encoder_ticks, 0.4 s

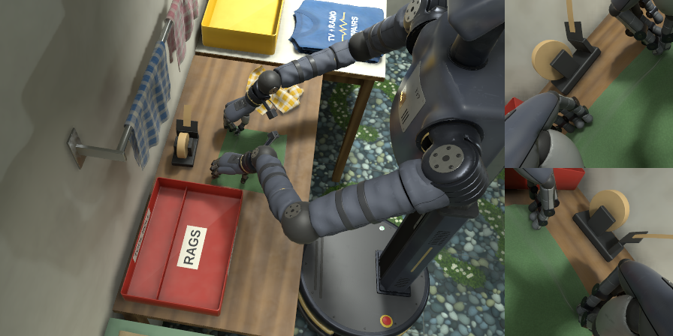R joints 17 33 -37 85 32 -45 9, 538 -214 803, 0 0 -100, 93 36 0, 0, tips 13 41 124, 21 48 125, 4 50 125, -13 51 122, -28 53 109. L joints 54 11 -101 72 17 -46 76, 533 -47 798, 3 -2 -100, -93 37 -3, 64, tips 14 -7 125, 21 -86 126, 4 -86 125, -13 -87 122, -28 -89 109. Torso joints 825. Base. Camera 427 765 2099, 3 -54 -84, -99 -10 3
2247,2424,1624,3011,2407,1541,2153,0,13,41,124,21,48,125,4,50,125,-13,51,122,-28,53,109,2668,2169,894,2867,2242,1529,2907,64,14,-7,125,21,-86,126,4,-86,125,-13,-87,122,-28,-89,109,825,0,0,2048

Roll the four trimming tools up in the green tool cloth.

2248,2423,1624,3008,2408,1541,2151,0,15,44,123,22,49,125,4,50,124,-13,52,122,-28,53,109,2660,2163,894,2847,2238,1542,2905,64,15,-7,125,21,-86,126,4,-86,125,-13,-87,122,-28,-88,110,825,0,0,2048
